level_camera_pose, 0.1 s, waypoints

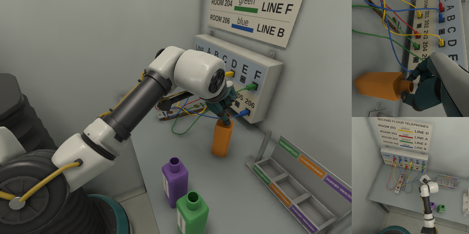R 137 300 397, 53 85 -2, 4 0 100, 9, tips 15 29 124, 16 62 125, 7 44 68, -10 40 60, -21 39 54. Base. Camera 442, -1 60 80, 100 2 0
R534575349553585498504500600009t500500500i500500500m500500500r500500500l500500500 B500500500

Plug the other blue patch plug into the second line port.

R534574349553585499502500600000t501513496i502487496m500500497r500501497l500501498
